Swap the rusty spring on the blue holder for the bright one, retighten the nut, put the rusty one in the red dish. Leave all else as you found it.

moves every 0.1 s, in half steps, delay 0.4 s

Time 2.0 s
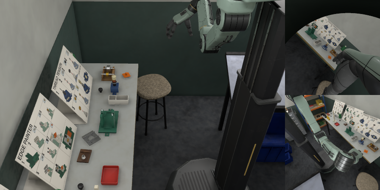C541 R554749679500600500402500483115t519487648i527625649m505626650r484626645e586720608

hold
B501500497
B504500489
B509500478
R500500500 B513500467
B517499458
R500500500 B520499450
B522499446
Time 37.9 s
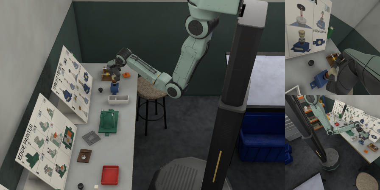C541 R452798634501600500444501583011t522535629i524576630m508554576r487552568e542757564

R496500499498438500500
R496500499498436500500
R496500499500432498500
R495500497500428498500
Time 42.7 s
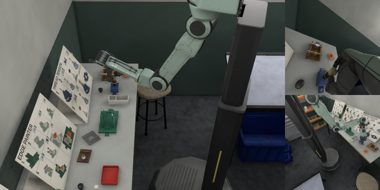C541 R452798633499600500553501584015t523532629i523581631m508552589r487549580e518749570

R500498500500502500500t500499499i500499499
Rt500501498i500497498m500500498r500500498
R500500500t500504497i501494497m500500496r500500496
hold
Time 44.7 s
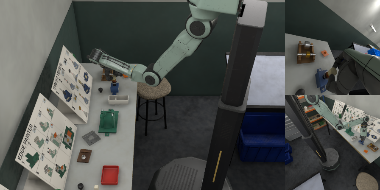C541 R452798633500600499566500575011t522536628i523577631m508554576r487551568e513746572

R498500502500428502500
R498500502502432502500
R498498502502434502500
R496500503500438500500
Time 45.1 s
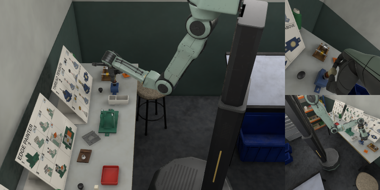C541 R453798634501600499509501600011t522535628i523576631m508554575r487551567e530754566

R496500501500440500500
R496498501500440502500
R496500501498440500500
R496500501498440500500
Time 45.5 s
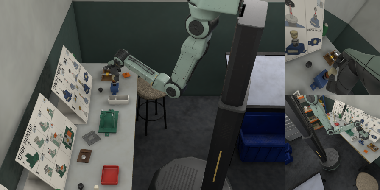C541 R452798634501600500456500590011t522535629i523576631m508554575r487551567e541757564

R496500501500440500500
R496500499500438500500
R496500499498436500500
R496500499498434498500
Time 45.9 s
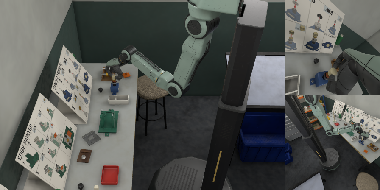C541 R452798635501600501420500561011t522535629i523576631m508554575r487551567e543757566

R496500499498428498500
R495500497498424498500
R495500497498422498500
R495500497498418498500
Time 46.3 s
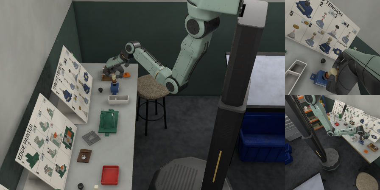C541 R452798635500600501401499517011t522535629i523576631m508554575r487551567e541756572

R495500495499416496500
R497500494499416496500
R497500494497416496500
R499498494497418496500
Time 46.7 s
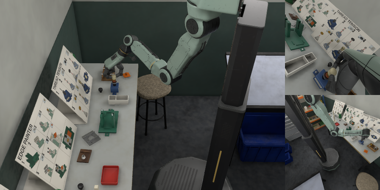C541 R451798635499600502408500461011t522535629i524576631m508554575r487551567e532750585

R499498494499416496500
R499500494499416496500
R501498494499430496500t500503499i501497499
R501496496499464496500t500501500i500499500
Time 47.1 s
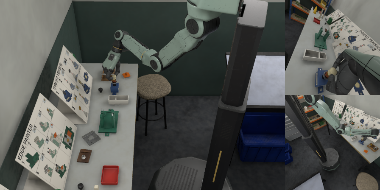C541 R450798634498600501450500413011t523535628i524576630m508554575r487551567e519738599

R501498496499502496500t500499500i499500500
R502498498499544496500i499500500
R502500500500572498500t499499500i500501500
R504500501500582498500t500499500i500502500
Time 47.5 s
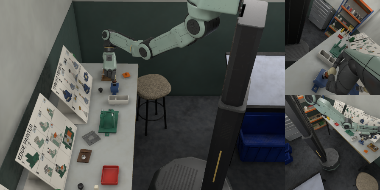C541 R450798634498600500508500400011t523535628i524576630m508554575r487551567e505724605

R504500501500584498500t500496500i500503500
R504502499500584500500t500496499
R504502499500584500500
R504502499500584500500t500501500i500502500m500499505r500499505
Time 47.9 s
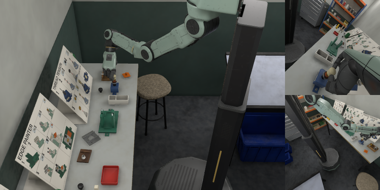C541 R450798634499600500482500402013t523534629i523577631m508554575r487551567e510730603

R506502499500584500500m500498508r500499506
R506504499500582500500m500498509r500499506
R504502499500578500500m500500507r500499506
R504502499500574500500
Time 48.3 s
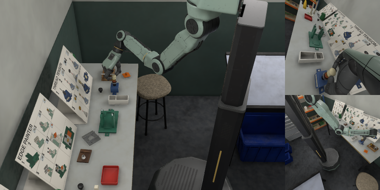C541 R450797634500600501426501433018t523530628i523580631m508554575r487551567e525744593

R504504497500570500500t500501500r500499503
R504504497500566500500
R504502499502564498500
R504502499502562498500
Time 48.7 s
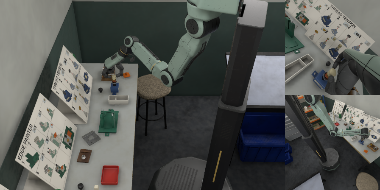C541 R451797635500600501401500489017t523531629i523581631m508552585r487549574e536753579

R502502498500562500500
R502502498500562500500
R504502497502560498500
R504502497502560498500
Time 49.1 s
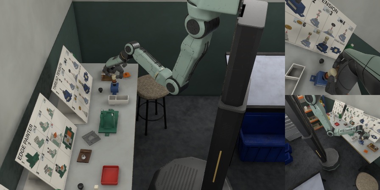C541 R451797635500600500408500539017t523531629i523581631m508553587r487548577e542757569

R502502498500562498500
R502502498500564498500m500500501r500500501
R502502498502566498500m500500502r500500502
R502502498502570498500m500500502
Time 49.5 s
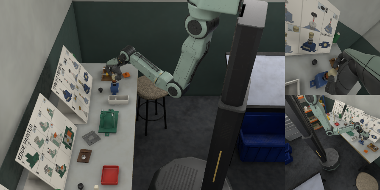C541 R452797635500600500436500576016t523532629i523581631m508553587r487548577e543757565

R502502498499574496500m500500502
R501500496499578496500
R501500496500580498500
R500500498500582498500
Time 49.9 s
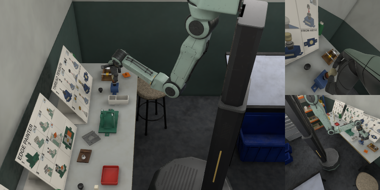C541 R452797634499600500479500598016t523532629i523581631m508553588r487548578e537756564

R500498498499582496500
R499498496499580496500t500501500i500498500
R502498498499552496500t499504500i500495500
Ri500494500
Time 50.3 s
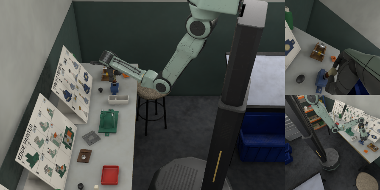C541 R452798633499600499537501593016t523532629i523581631m508553589r487548579e523751568

Rt500504500i500499500
Rt500498500i500498499
Rt501501499i501497498m500500499r500500499
R500500500500502500500t500502498i501495498m500499496r500500496
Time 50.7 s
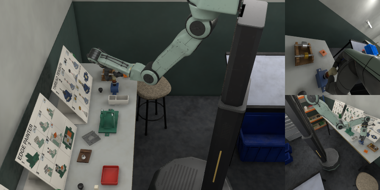C541 R452798633500600500579501562014t523533629i523580631m508553589r487548579e509743575

Rt500501499i500497499
Rt500502499i500497499m500500496r500500496
R500498500500496500500m500500496r500500497
R500498500500468500500r500501497
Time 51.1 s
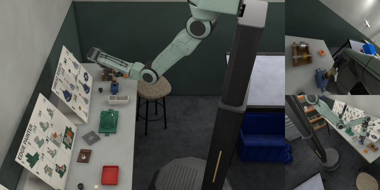C541 R452798633500600499579500561012t522534629i523578631m508553589r487548579e508742575

R500500502500438500500m500500497
R500500502500422502500i501496498m500501498
R500500502500418502500t500502499m500501498r500501499
R500500502502418500500t500503499i501495498m500501498r500501498
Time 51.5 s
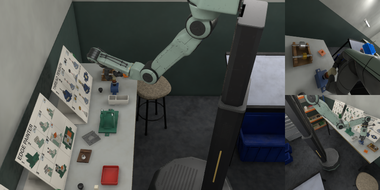C541 R452798633500600499579500561011t522534629i523577631m508552584r487549574e509743575

R498500502502420500500i501494498m500501497r500501497
R498500502500424502500t500504499m500500497r500501497
R498500502500428502500t501505498m500500497
R498500502500432502500r500501498
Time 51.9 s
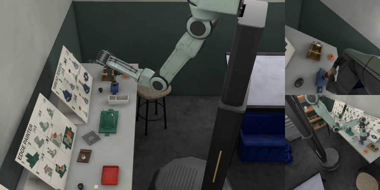C541 R453798633501600499535501594011t522535628i523577631m508553581r487550572e523751569

R498500500500436502500t500506498i501494498
R498500500500438502500m500501499
R498500502500440502500
R498500502500442500500
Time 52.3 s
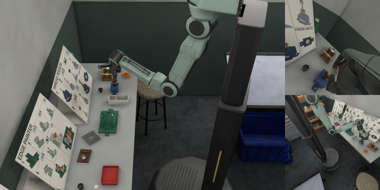C541 R452798634502600500476501597011t522535629i524576630m508553577r487551569e537756565

R498500500500440500500
R498500500498440500500
R498500500498440500500
R496500501500438500500
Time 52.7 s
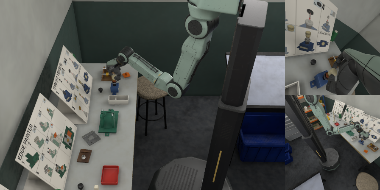C541 R452798634501600501434500575011t522535629i524575631m508554576r487552567e543757565

R496500501500436500500
R496500501498432500500
R496500501498428498500
R496500499500424498500
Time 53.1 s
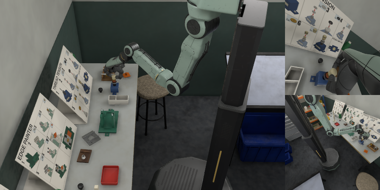C541 R452798634501600501407500537011t522535629i524575631m508554576r487552567e542757569

R496500499500420498500
R496500499498418498500
R495500497498416498500
R495500497498416498500
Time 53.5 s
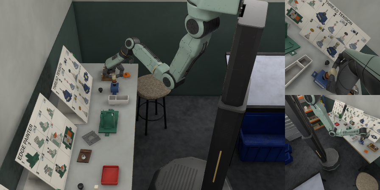C541 R451798634500600501401500485011t523535629i524575631m508554576r487552567e536753579

R495500497499418496500
R497500496499416496500
R497500494500416498500
R497500494500418498500
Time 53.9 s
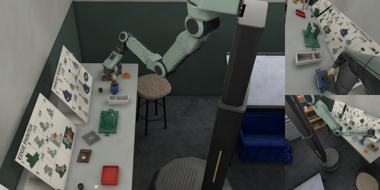C541 R451798634499600501429500430011t523535629i524575631m508554576r487552567e525744593

R497500496501438496500t500503499i501498499
R497498496t499500500i500500501
R500498498501516496500t500499500i500501500
R500500500500556498500t499499500
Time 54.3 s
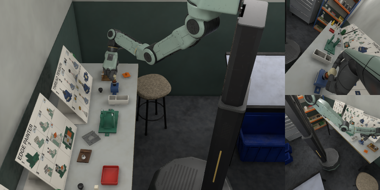C541 R451798634498600500485500401011t523535629i524575630m508554576r487552567e510730603

R500500502500578498500t500499499i500501499
R502500502500582498500t500498500i499502500
R504502499500582500500t500496500i499503500
R504502499500584500500t500496500
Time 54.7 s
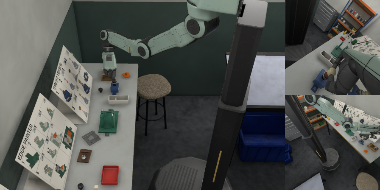C541 R450797633499600500506500400012t524534629i524576631m508554576r487552567e505725605

R504502501500586500500
R505502503500586500500t500501500i500502500m500499503r500499503
R504502501500584500500t500502500m500499507r500497507
R504502499502580500500r500497508
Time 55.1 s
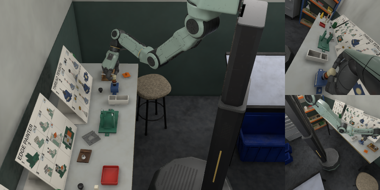C541 R450797634500600501448500415016t523531629i523578631m508554576r487552567e519739598

R504502499502576500500m500500507r500498508
R502502500500572500500m500500506
R502502500502568500500t499501500m500499506r500500503
R504502499502566500500r500500502
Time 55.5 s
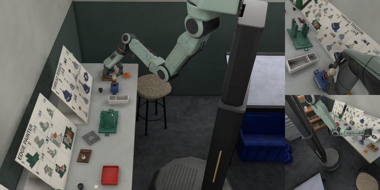C541 R451797635500600500407500464018t523530629i523581631m508553579r487550570e532750585

R504502497502564500500
R502502498502562500500
R502502500502562500500
R502500500502562498500
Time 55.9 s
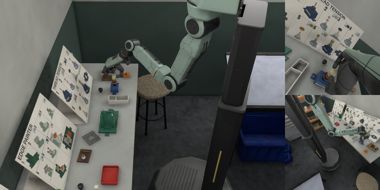C541 R451797635501600500402501519017t523531629i523581631m508553587r487548578e540755573

R504500497502560498500
R502502498502560500500
R502502498502562498500
R502500498502564498500
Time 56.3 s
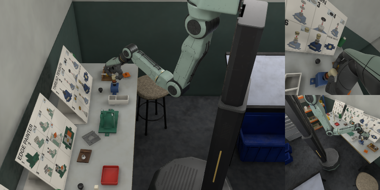C541 R452797635500600500422500562016t522531629i523581631m508552589r487548580e543757566

R502500498500566498500
R500500498500570498500
R500500498502574498500
R500500498502578498500
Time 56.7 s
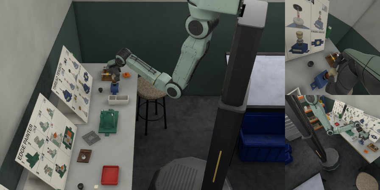C541 R452797634500600500459500591016t522531629i523581631m508552589r487548580e540757564

R500500498500582498500
R499498496498586498500
R499498496499584496500
R498498498499568496500t500503500i500497500
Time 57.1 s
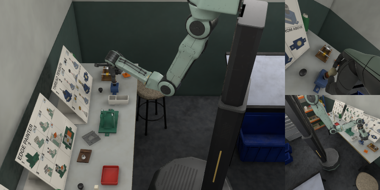C541 R452798634500600500512501599016t522531629i523581631m508552589r487548580e530754566

R500496500500536498500t500505500i500495500
Ri500495500
Ri500499500
Rt500498499i500499499
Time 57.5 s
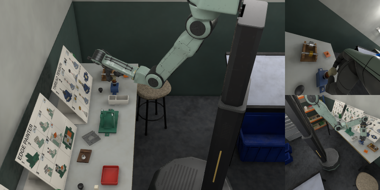C541 R452798633499600500569501573016t522531629i523581631m508552589r487548580e513746573

Rt501501498i501497498m500500498r500500498
Rt501503497i501494497m500500496r500500496
R500500500500502500500t501504498
Rt500505499i501494498m500500496r500500496
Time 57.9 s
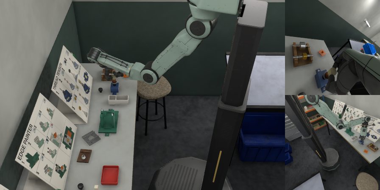C541 R452797633500600500579500561011t522535629i523577631m508552589r487548580e509743575

Rm500500496r500500497
R498498500500486500500i501494498m500500496r500500497
R500500500500454500500m500500496r500501497
R500500502500428500500m500500496r500501497
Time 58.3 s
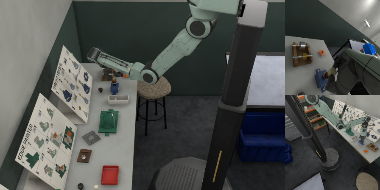C541 R452798633500600500580500561010t523535628i524576630m508552586r487548576e509743575

R500500502500420500500
R500500502500420500500m500501497r500501497
R498500502500420502500
R498500502502422502500
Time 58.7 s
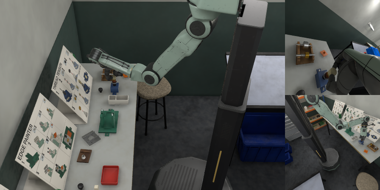C541 R452798633500600499569500572010t522536628i523576630m508552581r487549572e513745573

R498500502502426502500m500501499r500502499
R498500500500430502500
R498500500500434500500
R498502502500436500500
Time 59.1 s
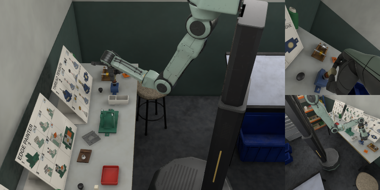C541 R453797634501600499514501599010t522536628i523576630m508553577r487550569e529754567

R498502502500438502500
R498500500500440502500
R498502500500440500500
R498498500500458500500
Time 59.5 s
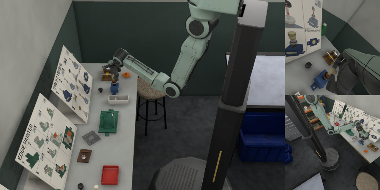C541 R452797634501600500460501592011t522536628i524576630m508554576r487552568e540757564

R498494500500482500500
R498486500
R500480500
R502484500
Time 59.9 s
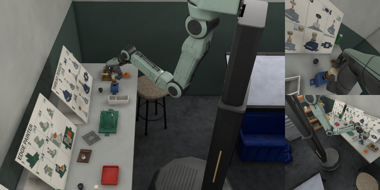C541 R452797634501600501422500563011t522535628i524576630m508554576r487552568e543757566

hold
hold
hold
R501498504
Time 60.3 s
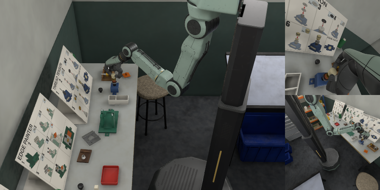C541 R452794634501600501417500556011t522535628i524576630m508554576r487552568e543757567

R510492525
R523486549
R535490574
R542502591
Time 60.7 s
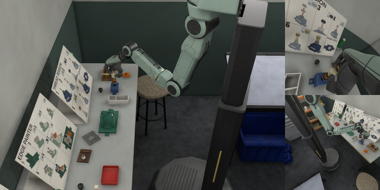C541 R452794635501600501417500556011t522535628i524576630m508554576r487552568e542757567

R544508597
R544514597
R544520595
R542528593
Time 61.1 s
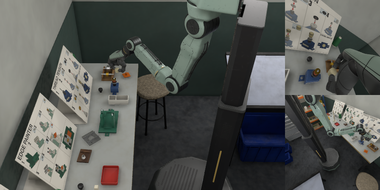C541 R458792647501600500417500556011t522535629i524576630m508554576r487552568e541756571

R541544587
R536558578
R527576559
R520586540
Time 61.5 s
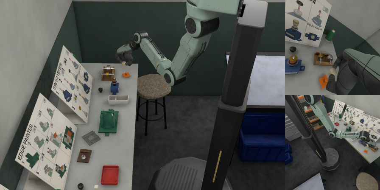C541 R467796669501600500417501556011t522535629i524576630m508554576r487552568e540753583

R511578519
R503558506
R500532498
Rt502505498
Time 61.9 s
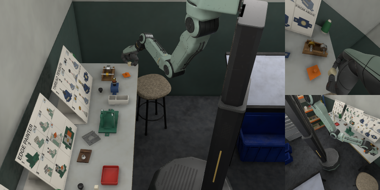C541 R475811685501600499417501556011t522535628i524576630m508554576r487552568e539748594

R498500498
Rt501504498i501496499
Rt499501500i500499500
Rt499500500i500501500
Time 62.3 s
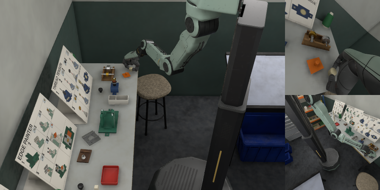C541 R476821686501600500417501556011t522535628i524576630m508554576r487552568e539747597

Rt499499500
Rt500499500
Rt500498500i500501500
Rt500496500i500503500
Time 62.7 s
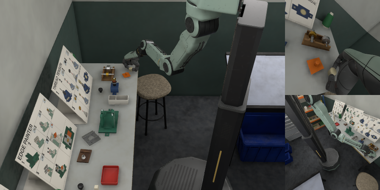C541 R475821686501600501417501556011t523535629i524576631m508554576r487552568e539747597

Rt499494500i499505500
Rt500497500m500499502r500499502
R500496500t500501500i499500500m500499506r500498506
R500478500t500503500i500499500m500498509r500497508
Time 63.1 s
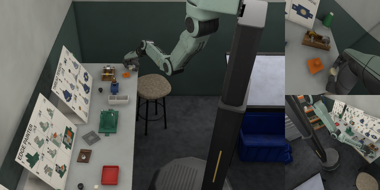C541 R475821686501600501417501556014t522533629i524578630m508554576r487552568e539747597

R500456498m500499509r500498508
R497438492m500500507r500499506
R494428485
R483424468m500500502
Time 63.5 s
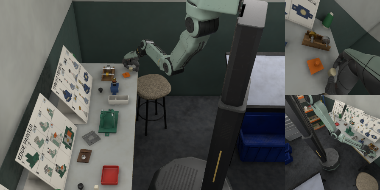C541 R475820686501600501417501556018t522530629i523581630m508553580r487550572e539747597

R474428447m500500501
R467440430498500500500
R464452420
R460466417
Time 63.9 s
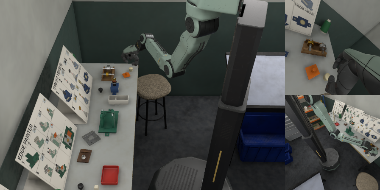C541 R474806684501600501417500556016t522532629i523581630m508553588r487549579e540748594

R457476413
R459484411
R459488411
R457494411
